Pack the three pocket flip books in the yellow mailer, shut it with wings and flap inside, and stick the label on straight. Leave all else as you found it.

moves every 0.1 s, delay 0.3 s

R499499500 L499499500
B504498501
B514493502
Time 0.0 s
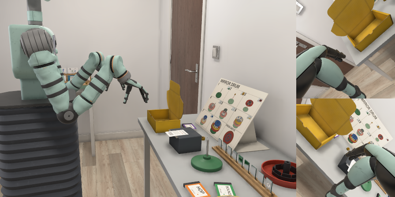C514 R485576546500600500596500528080t513490603i518589604m503590605e414581515 L453578622500600500404500472081t513510603i518411604m503410605e376583618

B526487504
B538482507
B546479508
B551477509
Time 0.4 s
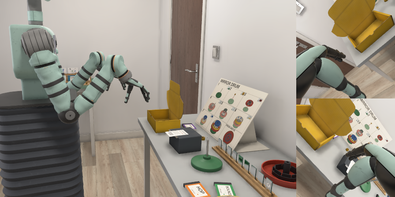C514 R488575546501600500596499528080t513490603i518589604m503590605e417581515 L455577622501600500404501472081t513510603i518411604m503411605e379583618

B551476509
B547477508
R495496500 B540481507
B529486505
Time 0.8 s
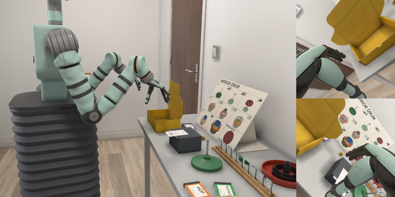C514 R517577546499600500595501531080t513490603i518589604m503590605e446581512 L482578620499600500405499469081t513510603i518411604m503410605e404583614

B517492503
hold
hold
hold
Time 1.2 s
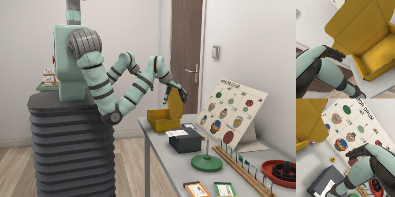C514 R532577545499600500595501533080t513490603i518589604m503590605e461581512 L496578619499600500405499467081t513510603i518411604m503410605e418583612

hold
hold
hold
hold
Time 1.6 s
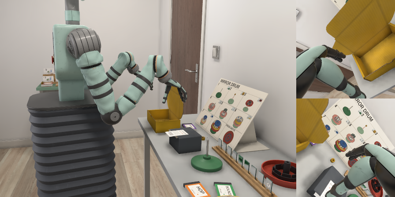C514 R530576546500600500594500533080t513490603i518589604m503590605e462581512 L494577620500600500405500467081t513510603i518411604m503411605e418583612

hold
hold
L498498500
R500501491t500505501i500495501m500495500e502501487 L501498506497501499500t500495501i500505501m500505500e501500508
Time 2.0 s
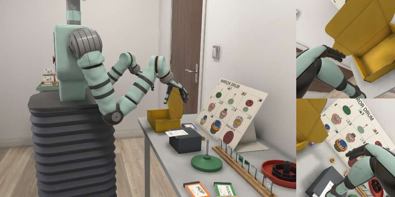C514 R531576546500600500594500533080t513490603i518589604m503590605e462581511 L496578619500600500405500467081t513510603i518411604m503410605e418583612

R502506472500501500500e504501459 L505498518490502497500t500490501i500510501m500511500e502500524
R502509458t500504501i500495501m500495500e500499444 L507497527484502496500t500489501i500512501m500512500e501499537
R502509453500501500500t500502500m500499500e492498451 L507495529482502495500t500487500i500512500m500512500e498496544
R501509452t500510501i500494501m500497500 L507495530483503494500t500488500i500511500m500512500e493494548
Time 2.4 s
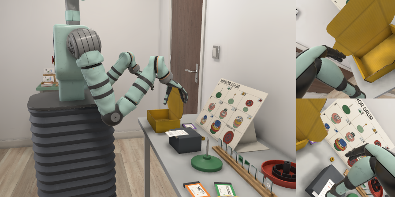C514 R531577542500600500595500533080t513492604i518586605m503587605e462581509 L496578622501600496405500468081t513508604i518414605m503413605e419583614

R501510453500501500500t500502500i500499500m500498500 L506496531483503494500t500489500i500511500m500512500e491492546
R501510453t500508501i500495500m500497500 L506496531482502495500t500487500i500511500m500512500e494492533
R502510452500501500500t500497499i500501499 L507496531482502495500t500488500i500511500m500512500e499493520
R503511452500502500500 L508497530483503494500t500498500i500502500m500501500e503494514
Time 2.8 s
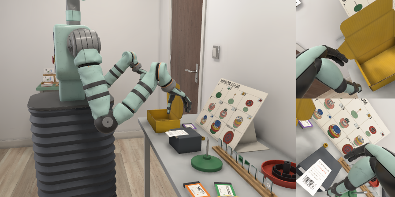C514 R532582521500600500595500531071t513499605i518581606m503584605e459581487 L500576634507595470404498473052t513493605i518429606m503428605e418581632

R502511451 L508497529483503494500t501488498i500509498m500505499e506494512
R501510452499501500500t500498500 L507497529483502495500t500499500i500503500m500503500e508493512
R502510453 L507497529483502495500t500496500
R502510452499502499500 L505497524487501496500t500491498i500506499m500504499
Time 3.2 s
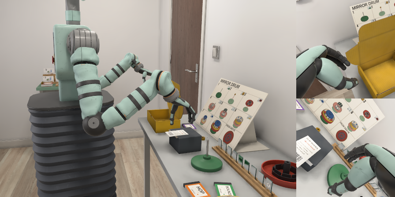C514 R533588497499600501596500529071t513498604i518581605m503582605e450578472 L504575648512580441402499478032t513483605i518439605m503438605e418577645

R501510452e491494487 L502498511494500498500t499500500i500501500m500501500
R501510452500501500500e494494489 L500498502t500501500i500499500
R502510452500501500500e497493489 L499498499
R502510452499502500500e499493489
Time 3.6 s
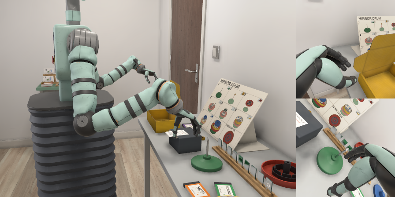C514 R534592478500600500596500528072t513497604i518581605m503582605e446575466 L507574657514567427402500481019t513476604i518445605m503443605e421574650

R502510452e502493489
R502509454e504493490
R502508457499501499500
R501506467
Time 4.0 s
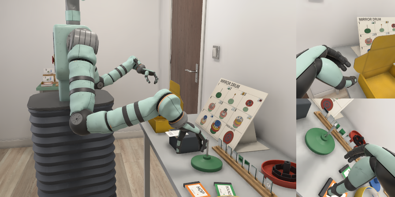C514 R535598457499600500597500526072t513497605i518581605m503582605e444572460 L507574657514567427402500481023t513478604i518442605m503442605e421574650

R500502484500501500500
hold
hold
R498498501
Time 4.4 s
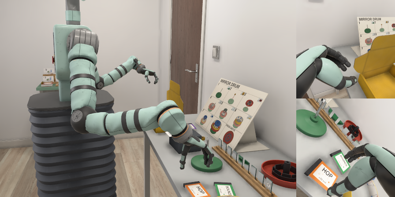C514 R536602440500600500597500525072t513497605i518581605m503582605e447568456 L507574657514567427402500480024t513479604i518442605m503442605e421574650

hold
hold
R498497500 L498498500
hold
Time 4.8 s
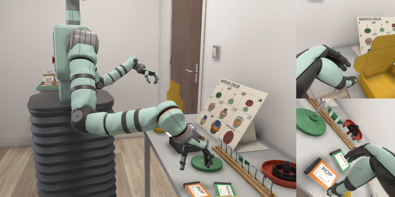C514 R536602440500600500597500525072t513497605i518581605m503582605e447568456 L507574657514567427402500480024t513479604i518442605m503442605e421574650

hold
R502510503
R505523504
R505529504499501499500
R505530504
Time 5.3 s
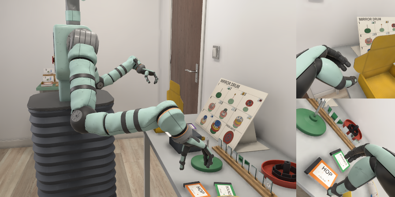C514 R536601440500600500597500525072t513497605i518581605m503582605e446568455 L507573657514567427402500480024t513479604i518442605m503442605e421574650

R503528503
R501524501
R499521500e505505509
R498517500e505504509
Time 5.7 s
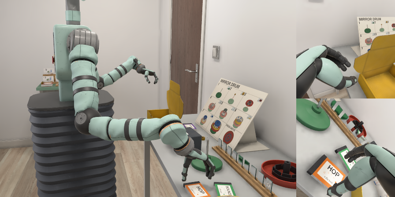C514 R538614441500600500597500524072t513497605i518581605m503582605e449571460 L507574657514567427402500480024t513479604i518442605m503442605e421574650

R499508501e503502504
hold
hold
Rt500503500i500496500m500497500
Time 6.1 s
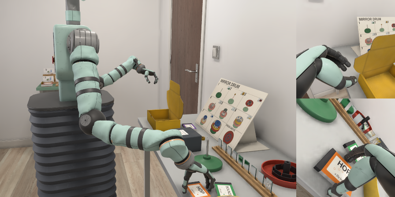C514 R539625442500600500597500524072t513497605i518581605m503582605e452573464 L507573657514567427402500480024t513479604i518442605m503442605e421574650

Rt500508500i500490500m500491500
Rt500512500i500489500m500488500
Ri500494500m500493500
Rt500501500i500496500m500495500
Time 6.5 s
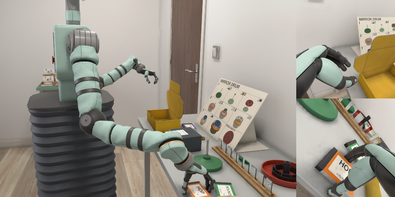C514 R539625442501600499597500524066t513500605i518577605m503579605e451573464 L507574657514567427402500480024t513479604i518442605m503442605e421574650

Rt500506500i500494500m500498500
Rt501520498i500485499m500493499
Rt502535493i499478496m500489498
Rt503538491i499476495m500488498
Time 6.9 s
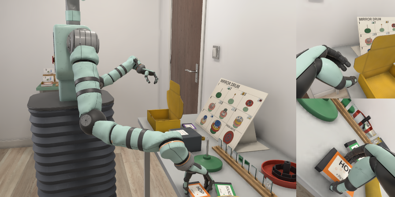C514 R539625442501600499597500524055t513504605i518572605m503573605e451573464 L507574657514567427402500480024t513479604i518442605m503442605e421574650

Rt503538491i499474495m500487498
Rt503536491
Rt503533493i500477496m501488498
Rt502528495i500480497m501490499
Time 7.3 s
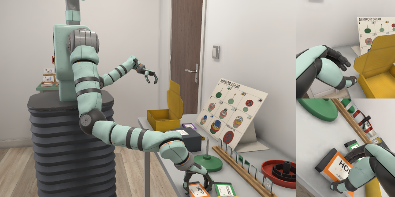C514 R539625442500600499597500524052t513507605i517571605m503571605e451573464 L507573657514567427402500480024t513479604i518442605m503442605e421574650

R499496500t501520498i500485499m501493500
R499481500t501514499i499490500m500495500
R499463500t501510500i499492500m500496500
R499452502t501509499m500497499
R498448505t501517499i500488499m500494499
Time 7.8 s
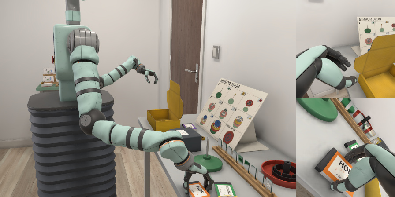C514 R539624442501600499597500524052t513506605i518571605m504572605e451573464 L507574657514567427402500480024t513479604i518442605m503442605e421574650

R497451517t502529495i499481497m500491498e496494491
R496459530t503539491i499475495m500487498e496499497
R494472541e495504504
R493486549t502536492i500476495m500488498
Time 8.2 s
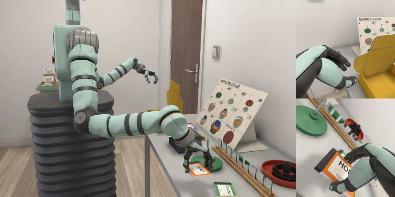C514 R539603444501600499597500524053t513505604i518570606m504571605e448570458 L507573657514567427402500480024t513479604i518442605m503442605e421574650

R493494554501501500500t502533493i500478496m500489498
R492498554t501528495i500481497m500491498e496513520
R492499553t501521497i499485498m500493499e498513523
R492499554t501516499i499489499m500495499e500512524
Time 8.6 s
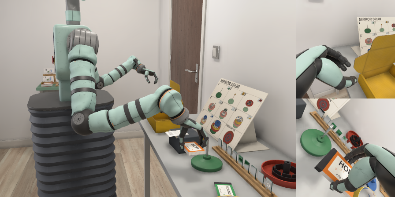C514 R537594463501600499597500523052t513506605i518570605m503571605e446572460 L507573657514567427402500480024t513479604i518442605m503442605e421574650

R492499554t500513499i500491499m500496499e501512526
R492500553t500512500i500492500m500497500
R492500553501501500500t501518499i500489499m501495500
R493499553t502527497i500483498m501492499
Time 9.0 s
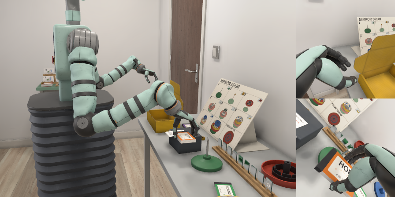C514 R534594487501600499597500522053t513505604i517570605m503571605e444577470 L507574657514567427402500480024t513479604i518442605m503442605e421574650

R493499552t502535493i499478496m500489498e506506524
R492500553t503536492i499476495m500488497e508503516
R492500553e512501511
R492500552t503534493i500477496e516499510
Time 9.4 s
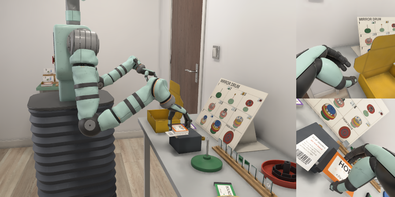C514 R531595511501600499598499521052t513506605i518570605m504571606e445582483 L507573657514567427402500480024t513479604i518442605m503442605e421574650

R492500551501500501500t502532493i500478496m500490498e518499514
R493500552t502530495i500480497e522498515
R493500553501500500500t501528495i499482497m500491498e525497515
R492499552t501522497i499485498m500493499e526496519
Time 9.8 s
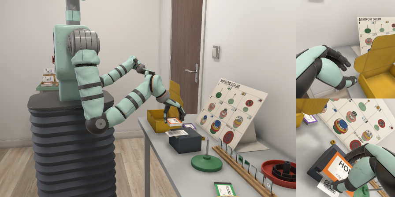C514 R528595535500600499598500521052t513506605i518570605m503571605e450583489 L507573657514567427402500480024t513479604i518442605m503442605e421574650

R492499552501500500500t501518498i499488498m500495499e528493521
R493499552t501515499i500490499e531490522
R493500552501500500500t501521498i500487499m500494499e533487525
R492500551t501523497i500485498m500493499e533484528
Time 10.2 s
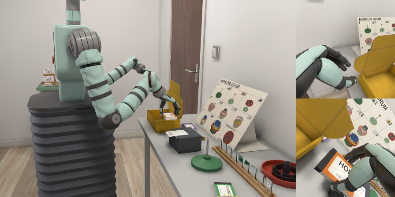C514 R525596562500600499598500521052t513505604i518570605m503571605e464581500 L507574657514567427402500480024t513479604i518442605m503442605e421574650

R492499552501501500500t501527496i499482498m500492499e532480531
R493499551t502529495i499481497m500491498e525480537
R493499550e513483542
R493499547501500501500t502528496e505485541
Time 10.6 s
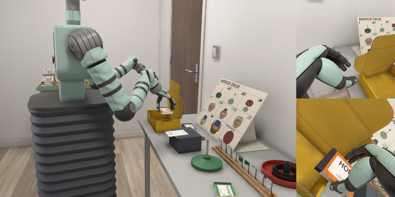C514 R522597583501600499598499520052t513506604i518570605m503571605e475576509 L507574657514567427402500480024t513479604i518442605m503442605e421574650

R495498528
R498498508t502526496i500483498m501492499
Rt502525497
hold
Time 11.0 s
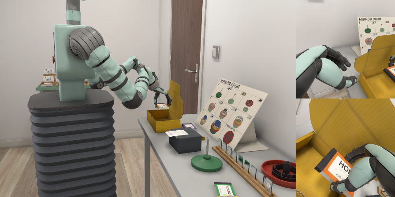C514 R520597604500600499598500519052t513506604i517570605m503571605e482568526 L507574658514567427402500480024t513479604i518442605m503442605e421574650

Rt501524497i500484498m500493499
hold
R500499499i499484498
R500499498
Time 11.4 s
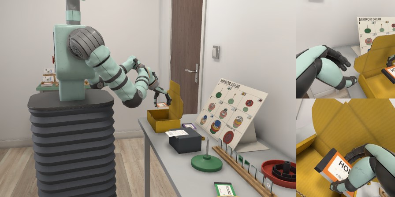C514 R520597605500600500598500519052t513505604i518570605m504571605e482568528 L507573657514567427402500480024t513479604i518442605m503442605e421574650

hold
hold
hold
L499498499
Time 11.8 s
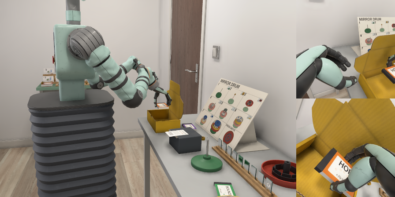C514 R520597605500600500598500519052t513506604i518570605m503571605e482568528 L507574658514567427402500480024t513479604i518442605m503442605e421574650

R500506499
R501519499
R501530499
R501535499
R501534499e503499498
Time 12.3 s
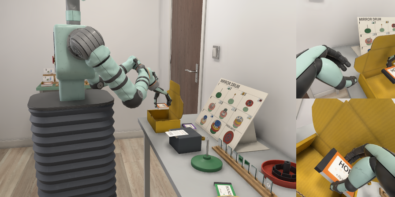C514 R520599605500600499598500519052t513506604i518570605m503571605e482568528 L507573658514567427402500480024t513479604i518442605m503442605e421574650

R500528499
R499523498
R499520499
R499514499t501513500i500492500m500496500
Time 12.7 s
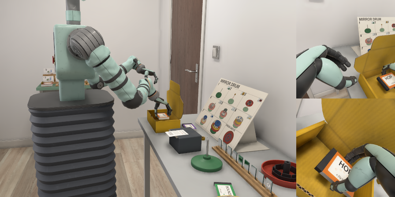C514 R521614605500600499598500519052t513506604i518570605m503571605e482568527 L507573657514567427402500480024t513479604i518442605m503442605e421574650

R499505499t499500500i500499500m500499500
R500500499t500499500i500501500m500501500
Rt500499500i500502500m500502500
Rt500499500i500502500m500503500
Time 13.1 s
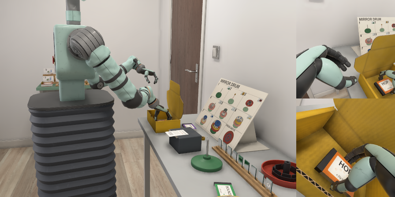C514 R521624605500600499598500519053t512505605i518571605m503571605e482568528 L507573658514567427402500480024t513479604i518442605m503442605e421574650

Rt500498500i500503500m500503500
Rt500493500i500508500m500508500
Ri500509500
Rt500496500i500506500m500506500
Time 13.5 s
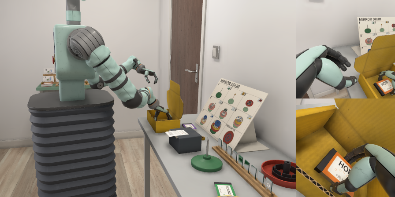C514 R521624605500600500598500519057t512503604i518573605m503573605e482568528 L507573658514567427402500480024t513479604i518442605m503442605e421574650

hold
hold
hold
R498480499
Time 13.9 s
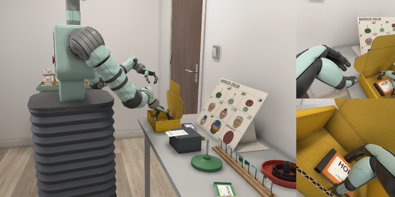C514 R521624605500600500598500519072t512496604i518581605m503581605e482568528 L507573658514567427402500480024t513479604i518442605m503442605e421574650

R498461498e503499495
R498452497e504498497
R498449495
R499455482
R501465467499501500500
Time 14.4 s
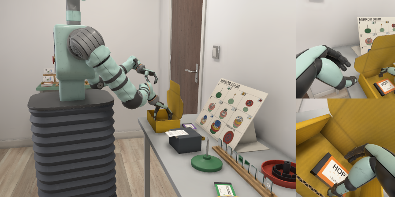C514 R520616605500600500598500519072t512497604i518581605m503582605e482568526 L507573658514567427402500480024t513479604i518442605m503442605e421574650

R503479455499502500500e496511469
R505491447499503500500e500508459
R505496444499503500500e499506454
R505497445499503500500e496505454
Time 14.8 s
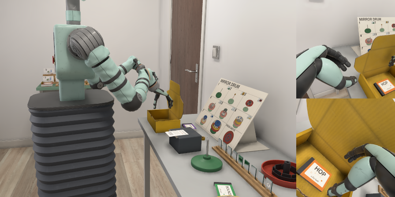C514 R520597597500600500598500519072t512497604i518581605m503582605e481571521 L507574658514567427402500481024t513479604i518442605m503442605e421574650

R505497445e493503455
R504497445499502500500e491500454
R504497445499503500500e491496453
R504497445499503500500e491492452
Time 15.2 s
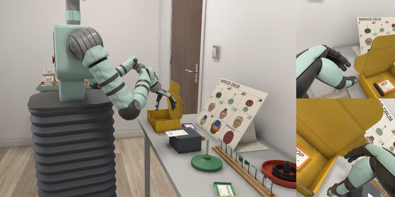C514 R522594574500600500599500515072t512497604i518581605m503582605e480574502 L507573657514567427402500481024t513479604i518442605m503442605e421574650

R505497445499503500500
R505497445
R504497445500502500500
R504496446500503500500
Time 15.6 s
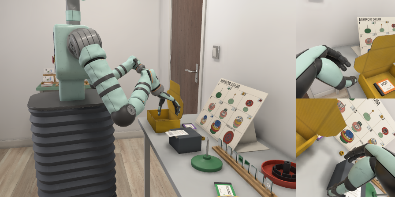C514 R524593547501600500599499511072t512497604i518581605m503582605e474571475 L507573657514567427402500480024t513479604i518442605m503442605e421574650

R504496447499503500500
R505497447499502500500e483469458
R506497446500502500500
R507498447500503500500
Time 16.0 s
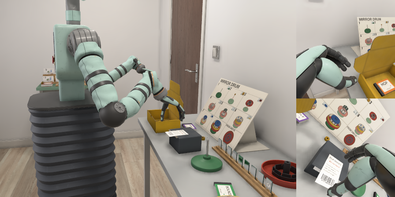C514 R526592526500600500600499508072t512497604i518581605m503582605e468564459 L507573657514567427402500481024t513479604i518442605m503442605e421574650

R509499448499503500500
R512501448499503500500
R515503449500503500500
R517504450
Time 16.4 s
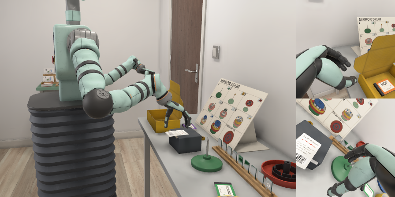C514 R529591502500600500600500504072t512497604i518581605m503582605e459550442 L507573657514567427402500480024t513479604i518442605m503442605e421574650

R520505452499502500500
R522506453499503500500
R525508455500503499500
R527509456500503499500
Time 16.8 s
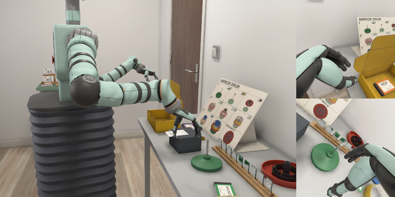C514 R537593476500600500600500501072t512497604i518581605m503582605e453537434 L507573657514567427402500480024t513479604i518442605m503442605e421574650

R528510457499503499500
R527510459499502500500
R523509465499502500500
R518506473499502499500
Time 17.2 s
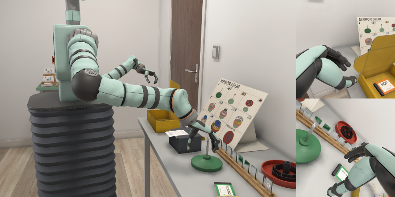C514 R547597458500600501600500497072t512497604i518581605m503582605e456535434 L507573657514567427402500480024t513479604i518442605m503442605e421574650

R510503486
R502500497
hold
hold
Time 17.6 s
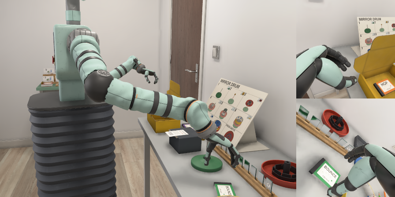C514 R559602441500600500600500493072t512497604i518581605m503582605e465537437 L507573657514567427402500480024t513479604i518442605m503442605e421574650

hold
hold
R499499502
hold
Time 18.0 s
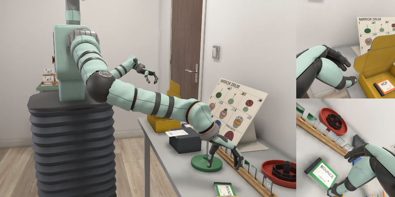C514 R559602440500600500600500494072t512497604i518581605m503582605e465537437 L507573657514567427402500480024t513479604i518442605m503442605e421574650

hold
hold
R503515501500502500500
R507532501501503500500
R507537502
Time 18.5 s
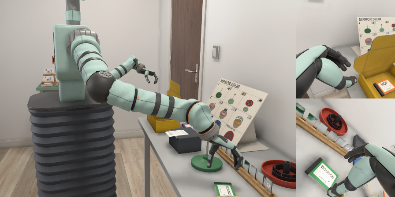C514 R559602441500600500600500494072t512497604i518581605m503582605e465537437 L507573657514567427402500480024t513479604i518442605m503442605e421574650

R504537502500501500500
R501532501
R499524501
R498513501
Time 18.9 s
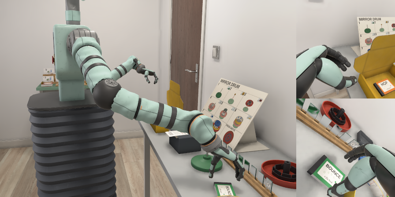C514 R562616441500600501600501491072t512497604i518581605m503582605e470547445 L507573657514567427402500480024t513479604i518442605m503442605e421574650

R499503501
hold
Rt501503500i500498500m500497500
Rt501508500i500492500m500491500
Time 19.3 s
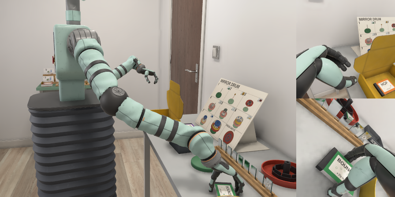C514 R562625441500600501600500490072t512497604i518581605m503582605e472551449 L507573657514567427402500480024t513479604i518442605m503442605e421574650

Rt500512500i500488500m500488500
Rt500504500i500498500m500498500
Rt500516500i500491500m500494500
Rt502528496i499483498m500491499
